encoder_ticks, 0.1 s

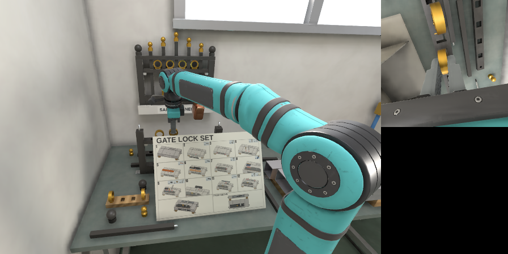R joints -4 -6 99 -4 78 114, 626 22 228, 15 -6 -99, 93 -33 16, 12. Base. Camera -70 323 615, 78 -44 -44, -47 -88 3
2004,1977,3179,1999,2940,3348,12,0,0,2048

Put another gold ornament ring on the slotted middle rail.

2012,1993,3166,2015,2970,3337,0,0,0,2048
